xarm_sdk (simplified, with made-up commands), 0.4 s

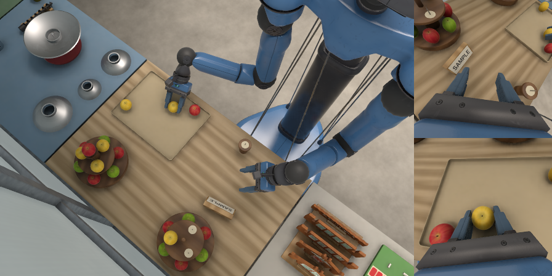R 372 -432 27, 66 18 -73, 26 -97 0, 47. L 460 -9 126, 38 -55 -74, -82 -57 0, 61. Base. Camera 760 61 1373, -26 -21 -94, -62 78 0
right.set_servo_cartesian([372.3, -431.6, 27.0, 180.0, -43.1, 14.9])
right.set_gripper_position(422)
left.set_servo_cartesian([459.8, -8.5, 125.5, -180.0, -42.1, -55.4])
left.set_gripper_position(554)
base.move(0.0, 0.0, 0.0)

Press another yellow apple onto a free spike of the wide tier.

right.set_servo_cartesian([374.8, -429.9, 84.4, 179.9, -43.1, 14.9])
right.set_gripper_position(374)
